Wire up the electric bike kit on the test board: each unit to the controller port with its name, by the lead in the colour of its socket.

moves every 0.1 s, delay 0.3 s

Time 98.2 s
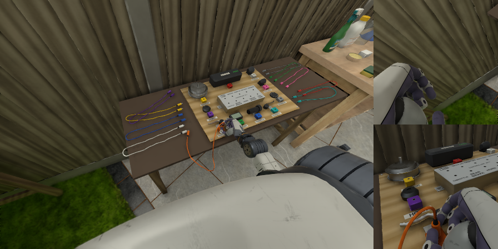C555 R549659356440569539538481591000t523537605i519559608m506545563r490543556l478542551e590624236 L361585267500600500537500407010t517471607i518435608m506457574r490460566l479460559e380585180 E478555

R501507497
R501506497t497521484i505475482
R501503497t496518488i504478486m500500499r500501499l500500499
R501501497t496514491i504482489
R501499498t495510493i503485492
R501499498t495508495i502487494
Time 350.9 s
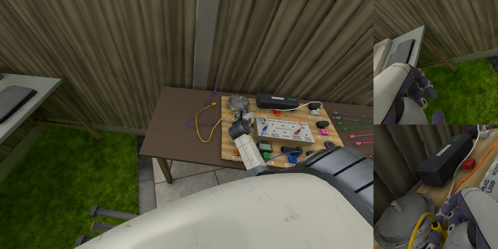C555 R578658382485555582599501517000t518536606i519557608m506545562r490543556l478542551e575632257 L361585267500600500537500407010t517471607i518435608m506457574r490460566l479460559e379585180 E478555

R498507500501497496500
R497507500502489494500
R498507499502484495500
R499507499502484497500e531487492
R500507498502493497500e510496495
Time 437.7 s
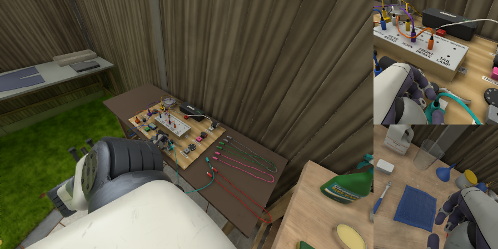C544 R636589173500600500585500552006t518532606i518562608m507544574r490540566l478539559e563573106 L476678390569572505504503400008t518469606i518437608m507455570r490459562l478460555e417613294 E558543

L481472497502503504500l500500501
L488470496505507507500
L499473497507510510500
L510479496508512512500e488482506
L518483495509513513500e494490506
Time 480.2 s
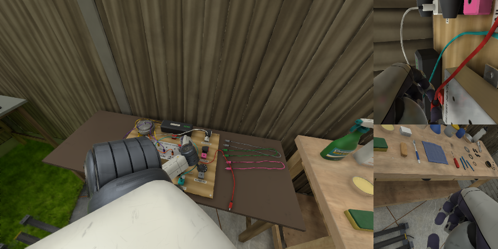C544 R636589173500600500585500552006t518532606i518562608m507544574r490540566l478539559e563573106 L493671383438566542444500417002t518464606i519441608m506454562r490457556l478458551e446632291 E558543

Lm500501501r500500501l500501501
hold
L499499501497501497500
L497497502493502494500
L495495503489503490500
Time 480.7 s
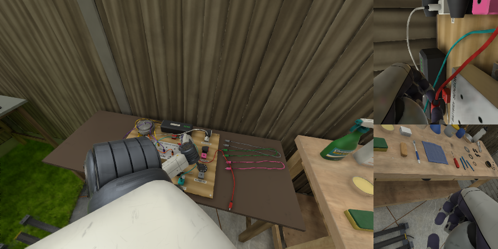C544 R636589173500600500585500552006t518532606i518562608m507544574r490540566l478539559e563573106 L493668383437566542444500417002t518465606i518442608m506455561r490456555l478458550e445632291 E558543

L494494502487504488500
L494494503486504486500
L494494503486504486500
L495494503486504486500
L495494502486504487500
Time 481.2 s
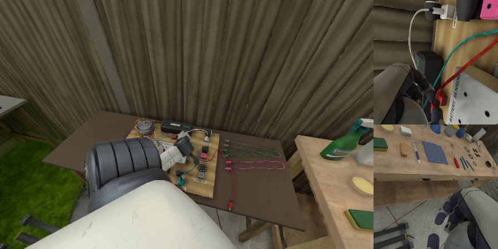C544 R636589173500600500585500552006t518532606i518562608m507544574r490540566l478539559e563573106 L491667384449579534440496420002t518465606i518442608m506455562r490456556l478458550e441630294 E558543

L494494503486504486500e481483515
L494495503486504486500e482483515
L494495504485504486500e484484515
L494495503485505486500t500488493m500500501l501500500e489488513
L494495504486505486500e491489512
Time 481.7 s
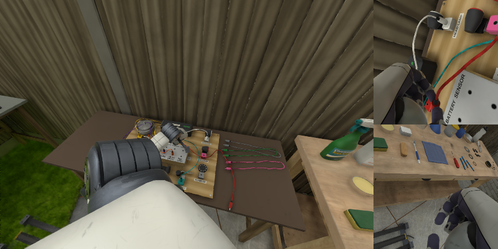C544 R636589173500600500585500552006t518532606i518562608m507544574r490540566l478539559e563573106 L489665385471594516433492426002t518465606i518442608m506455562r490456556l478458550e432623300 E558543

L494496503486504486500
L494499503485504487500
L494501503485504487500
L494502504486504486500
L493503504486504486500
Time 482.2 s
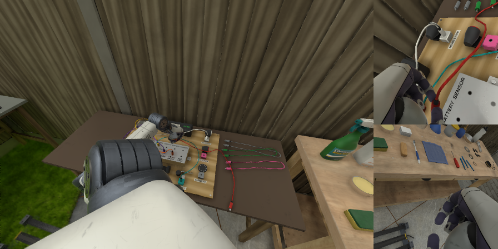C544 R636589173500600500585500552006t518532606i518562608m507544574r490540566l478539559e563573106 L487663386494600493426491433002t518465606i518442608m506455563r490456556l478458550e426617306 E558543

L493503504486504486500
L493504503485504487500
L494504503485504487500
L494504504486504487500t500487492i503515489
L494504504487504487500i503515490
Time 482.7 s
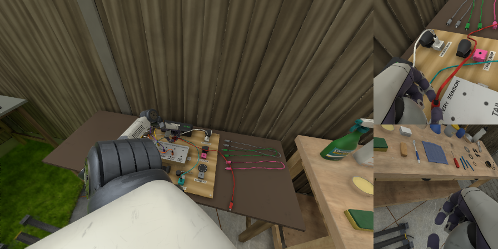C544 R636589173500600500585500552006t518532606i518562608m507544574r490540566l478539559e563573106 L485664386515594469419493441002t518465606i518442608m506455563r490456556l478458550e428615313 E558543

L494504504487504488500
L495504502489503490500t501487493
L496503502492502493500t503486493i502514492
L498502500496501496500
L499500500
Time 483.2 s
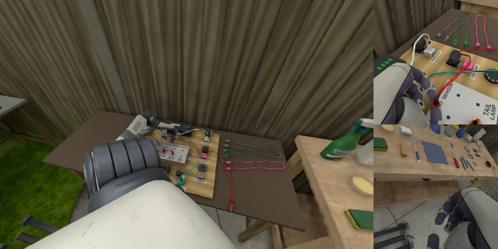C544 R636589173500600500585500552006t518532606i518562608m507544574r490540566l478539559e563573106 L482665387531578446415498448002t516465605i520442608m506455563r490456556l478458550e435614323 E558543

hold
hold
hold
hold
hold
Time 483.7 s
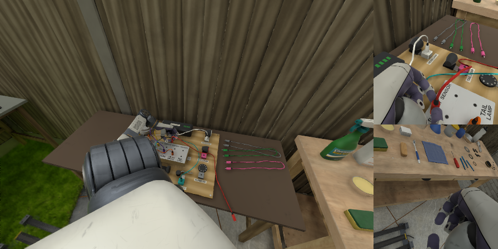C544 R636589173500600500585500552006t518532606i518562608m507544574r490540566l478539559e563573106 L482666387534574442414500449002t517465606i518442608m506455563r490456556l478458550e438613327 E558543

hold
hold
hold
hold
hold
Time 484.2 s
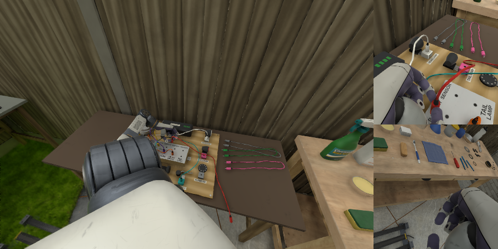C544 R636589173500600500585500552006t518532606i518562608m507544574r490540566l478539559e563573106 L482666387534574442414500449002t517465606i518442608m506455563r490456556l478458550e438613327 E558543

hold
hold
hold
hold
hold
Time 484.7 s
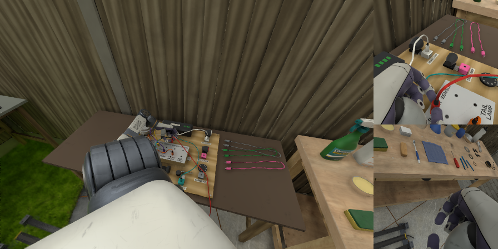C544 R636589173500600500585500552006t518532606i518562608m507544574r490540566l478539559e563573106 L482666387534574442414500449002t517465606i518442608m506455563r490456556l478458550e438613327 E558543

hold
hold
L500500500499501499500
L502502497499504498500
L505504493498508498500
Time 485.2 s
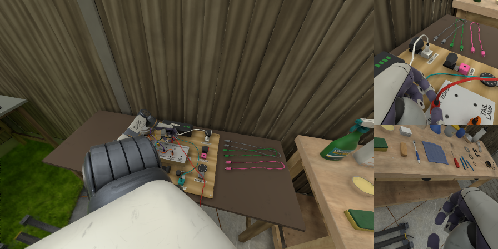C544 R636589173500600500585500552006t518532606i518562608m507544574r490540566l478539559e563573106 L482666387534574442414500449002t517465606i518442608m506455563r490456556l478458550e438613327 E558543

L508507489497511497500
L509508488497513496500
L507510489498511496500
L504510493498508498500
L502509496499504499500
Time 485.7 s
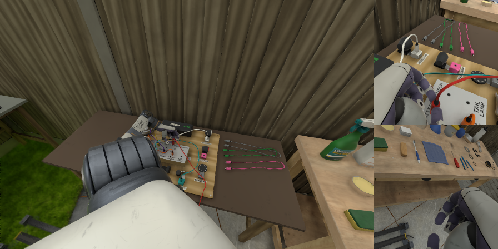C544 R636589173500600500585500552006t518532606i518562608m507544574r490540566l478539559e563573106 L484668384530571436409502459002t517465606i518442608m506455563r490456556l478458550e441613330 E558543

L501508499
L500508499
L500507500
Lt501484491i503516491
Lt501481488i504518488
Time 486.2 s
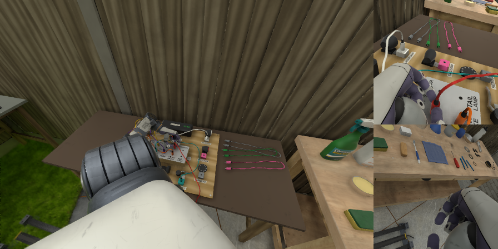C544 R636589173500600500585500552006t518532606i518562608m507544574r490540566l478539559e563573106 L485672381526569432405504468002t518465606i518442608m506455563r490456556l478458550e447613334 E558543

Lt501478486i504521486
Lt502476483i505523483
Lt503473481i506525481
Lt503471478i506527478
L499503499
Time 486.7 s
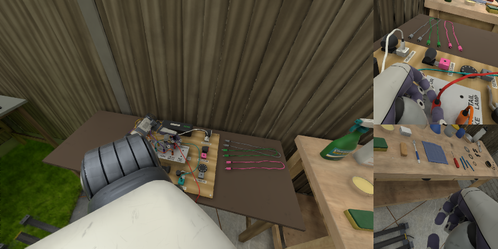C544 R636589173500600500585500552006t518532606i518562608m507544574r490540566l478539559e563573106 L485673382526569432405504468002t519465606i519442608m506455563r490456556l478458550e448612335 E558543

hold
hold
hold
hold
L499504499
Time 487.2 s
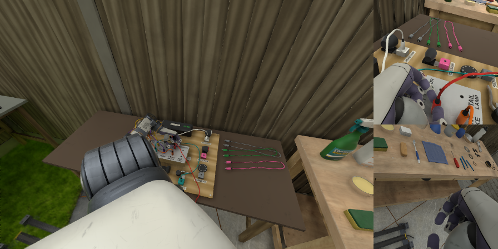C544 R636589173500600500585500552006t518532606i518562608m507544574r490540566l478539559e563573106 L485673382526569432405504468001t520465607i519442608m506455563r490456556l478458550e448612335 E558543

L499505499500498499500
L499506499500496499500
L499507499500493500500
L499508499499491500500
L499509498499489500500
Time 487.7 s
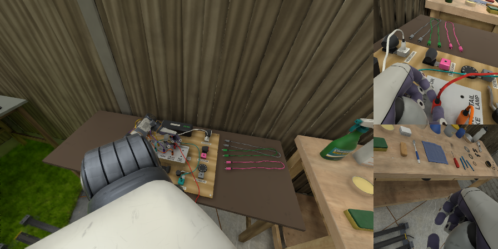C544 R636589173500600500585500552006t518532606i518562608m507544574r490540566l478539559e563573106 L485673382527569433406505467001t520464607i519442608m506455563r490456556l478458550e448613335 E558543

L499509498499487500500
L498508497500487501500
L498506498500488501500
L497506499499492500500
hold
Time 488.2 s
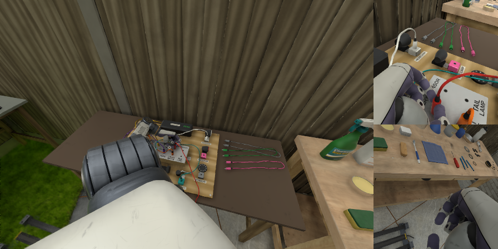C544 R636589173500600500585500552006t518532606i518562608m507544574r490540566l478539559e563573106 L485674382539569439413506451000t523463606i519442608m506455563r490456556l478458550e443616328 E558543

L498506499
L498506499499499501500
hold
hold
hold
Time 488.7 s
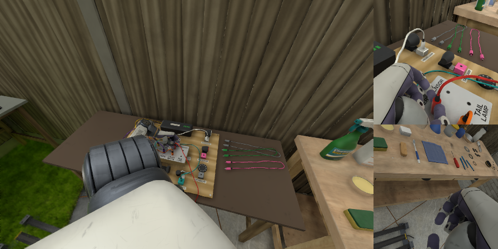C544 R636589173500600500585500552006t518532606i518562608m507544574r490540566l478539559e563573106 L485674382544569442417506444000t523463606i519442608m506455563r490456556l478458550e441619323 E558543

hold
hold
hold
hold
L498505499500503499500
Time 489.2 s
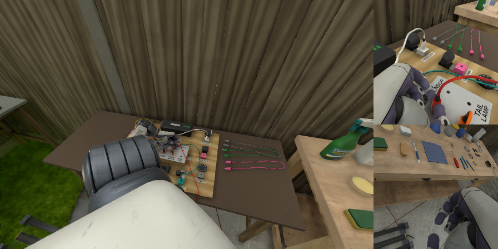C544 R636589173500600500585500552006t518532606i518562608m507544574r490540566l478539559e563573106 L485674382544569442418506444000t523463606i519442608m506455563r490456556l478458550e440619323 E558543

L497505499501507498500
L497505499502510497500
L497505499502511498500
L498506499501514499500
L498506499500516499500
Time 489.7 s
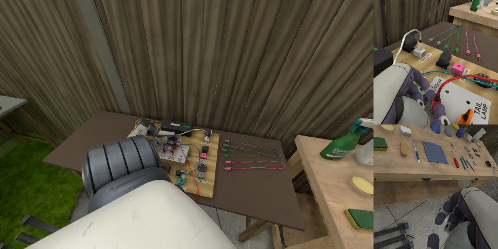C544 R636589173500600500585500552006t518532606i518562608m507544574r490540566l478539559e563573106 L485674382542569441415508449000t523463606i518441608m506455563r490456556l478458550e442618324 E558543

L497507499500508498500
L496508498501497496500
L496509498501489497500
L496509497500486498500
L496510498499485500500
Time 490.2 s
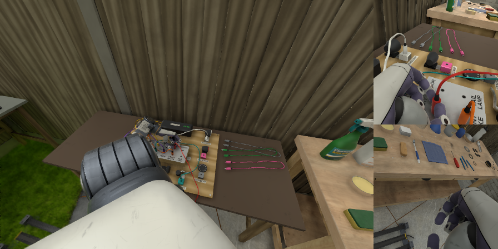C544 R636589173500600500585500552006t518532606i518562608m507544574r490540566l478539559e563573106 L485674382535568436407514465000t524462606i518441608m506455563r490456556l478458550e449613335 E558543

L497510498499485501500
L497508498499490501500
hold
hold
hold
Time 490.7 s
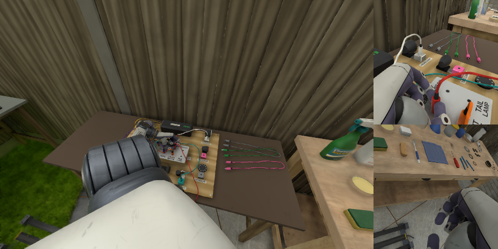C544 R636589173500600500585500552006t518532606i518562608m507544574r490540566l478539559e563573106 L485675382549568446418517446000t525461605i518441608m506455563r490456556l478458550e443619324 E558543

hold
hold
hold
hold
hold
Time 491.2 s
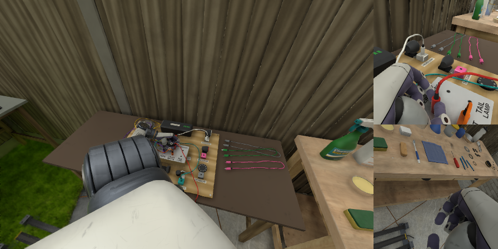C544 R636589173500600500585500552006t518532606i518562608m507544574r490540566l478539559e563573106 L485675382550568447419517445000t525461605i518441608m506455563r490456556l478458550e442620322 E558543

L498504499t497478483i506527482
L498502499t496481486i505524485m500500499
L498500499t496485490i504520489r499500499
L498499499t495489493i503516492
Lt495491494i503514493
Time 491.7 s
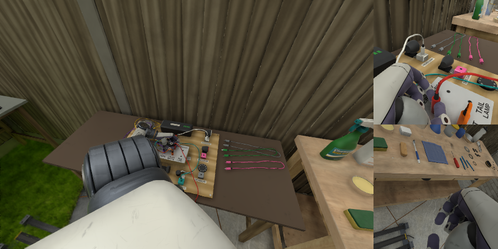C544 R636589173500600500585500552006t518532606i518562608m507544574r490540566l478539559e563573106 L485675382550568447418517445000t525461606i518441608m506455563r490456556l478458550e442620322 E558543

Lt495491495i502513494
Lt496492495i502512494
Li502511495m500500501r500500501
L499501500t497492495i502510495
Lt497492496
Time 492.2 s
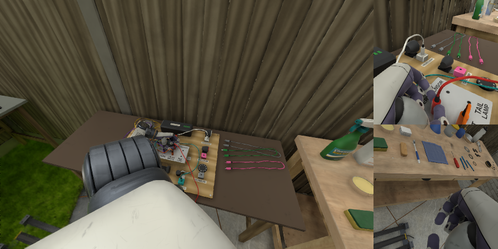C544 R636589173500600500585500552006t518532606i518562608m507544574r490540566l478539559e563573106 L485675381550568446419516444000t522464607i518442609m506455562r489457555l478458550e441620321 E558543

hold
L499500499t497493496
L499498499i502509496
L499498500
L499498500
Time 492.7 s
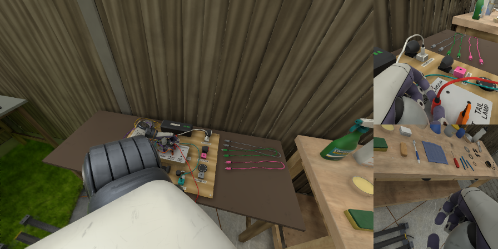C544 R636589173500600500585500552006t518532606i518562608m507544574r490540566l478539559e563573106 L485675381550568446419516444001t521464607i518442609m506455563r489457556l478458551e441620321 E558543

hold
hold
hold
hold
hold
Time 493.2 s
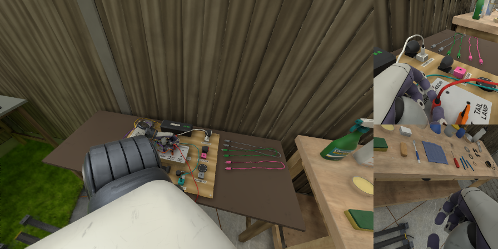C544 R636589173500600500585500552006t518532606i518562608m507544574r490540566l478539559e563573105 L485674381550568446419516444001t520465607i519442609m506455563r489457556l478458551e441620320 E558543

hold
Le505503499
Le513508498
Le519511497
Le521511498
Le522509500
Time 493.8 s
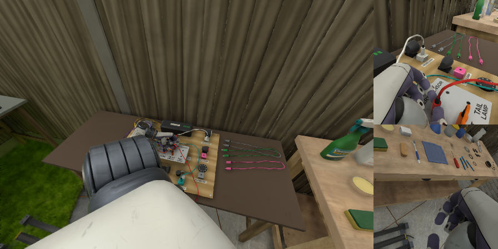C544 R636589173500600500585500552006t518532606i518562608m507544574r490540566l478539559e563573105 L485674381550568446419516444001t520465607i519442609m506455563r489457556l478458551e441620320 E558543

L500500500t499494497i501507496m500500501r500501501l500500501
Lt498499498i500502497m500501505r500502504l501503503
L499501500t498503499i499497498m500501509r500501506l501502507
L498500500t498504499i499495498m500499507r500502508l501502507
L495494504m500500503
